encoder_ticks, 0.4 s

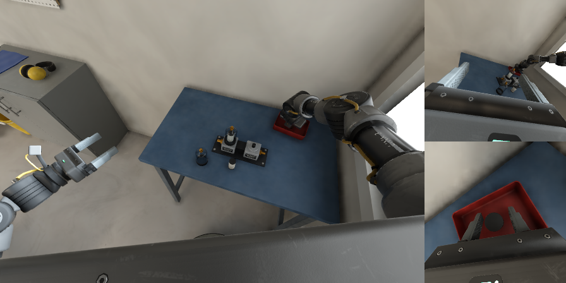R joints 68 23 -122 38 -39 -21 -14, 686 -486 31, 40 -47 -79, -76 -65 0, 56. L joints -14 35 20 119 -48 10 -124, 459 304 283, 71 -70 -7, -67 -70 24, 110. Torso joints 871. Camera 121 -6 755, 55 -5 -83, -9 -100 0
2825,2314,665,2476,1604,1812,1883,56,1890,2441,2274,3406,1506,2166,639,110,871

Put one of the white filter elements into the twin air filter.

2928,2406,671,2721,1536,1719,1922,56,1889,2441,2274,3406,1506,2166,639,110,871
